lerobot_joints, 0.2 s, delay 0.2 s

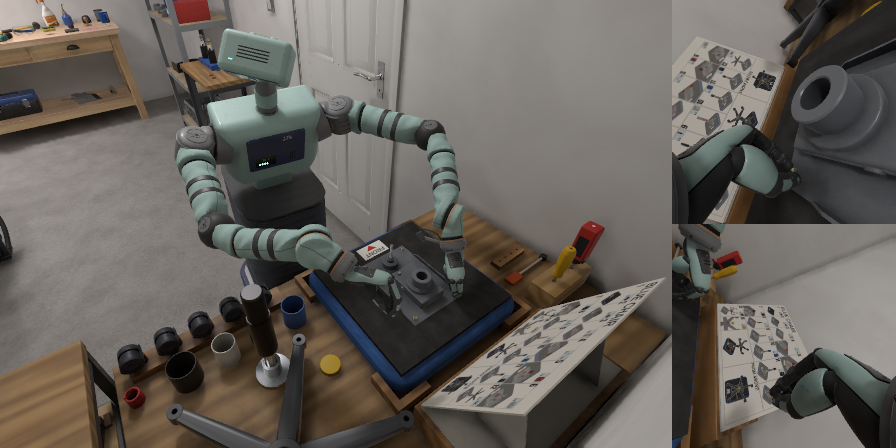R joints 86 23 -37 59 56 -44 0, 787 15 244, 57 12 -81, 53 71 47, 0, tips 10 36 103, 18 41 105, 3 42 105. L joints 91 61 -88 73 86 -38 25, 716 270 88, 9 13 -99, -90 43 -3, 1, tips 13 -30 104, 13 -49 105, 5 -37 59. Torso joints 123. Base. Camera 1144 -261 839, -70 32 -64, 44 90 -3
{"right_j1.pos": 85.8, "right_j2.pos": 23.2, "right_j3.pos": -37.1, "right_j4.pos": 58.9, "right_j5.pos": 56.2, "right_j6.pos": -43.9, "right_j7.pos": 0.4, "right_grip.pos": 0, "right_thumb_x.pos": 10.1, "right_thumb_y.pos": 35.9, "right_thumb_z.pos": 102.8, "right_index_x.pos": 18.0, "right_index_y.pos": 41.2, "right_index_z.pos": 105.0, "right_middle_x.pos": 2.9, "right_middle_y.pos": 42.0, "right_middle_z.pos": 105.1, "left_j1.pos": 90.8, "left_j2.pos": 60.9, "left_j3.pos": -87.7, "left_j4.pos": 72.6, "left_j5.pos": 86.5, "left_j6.pos": -38.0, "left_j7.pos": 25.1, "left_grip.pos": 1, "left_thumb_x.pos": 13.1, "left_thumb_y.pos": -29.9, "left_thumb_z.pos": 104.4, "left_index_x.pos": 13.2, "left_index_y.pos": -49.1, "left_index_z.pos": 105.3, "left_middle_x.pos": 5.3, "left_middle_y.pos": -36.9, "left_middle_z.pos": 58.9, "t1.pos": 123.4, "forward.pos": 0.0, "left.pos": 0.0, "turn_left.pos": 0.0}

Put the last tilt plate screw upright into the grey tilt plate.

{"right_j1.pos": 85.8, "right_j2.pos": 23.2, "right_j3.pos": -37.2, "right_j4.pos": 58.8, "right_j5.pos": 56.2, "right_j6.pos": -43.9, "right_j7.pos": 0.4, "right_grip.pos": 0, "right_thumb_x.pos": 9.3, "right_thumb_y.pos": 37.0, "right_thumb_z.pos": 102.3, "right_index_x.pos": 18.1, "right_index_y.pos": 39.2, "right_index_z.pos": 104.7, "right_middle_x.pos": 3.1, "right_middle_y.pos": 41.7, "right_middle_z.pos": 104.2, "left_j1.pos": 85.3, "left_j2.pos": 60.6, "left_j3.pos": -78.8, "left_j4.pos": 64.9, "left_j5.pos": 110.6, "left_j6.pos": -39.2, "left_j7.pos": 4.3, "left_grip.pos": 0, "left_thumb_x.pos": 13.4, "left_thumb_y.pos": -33.9, "left_thumb_z.pos": 103.2, "left_index_x.pos": 13.8, "left_index_y.pos": -45.8, "left_index_z.pos": 104.6, "left_middle_x.pos": 5.3, "left_middle_y.pos": -36.7, "left_middle_z.pos": 59.3, "t1.pos": 123.4, "forward.pos": 0.0, "left.pos": 0.0, "turn_left.pos": 0.0}
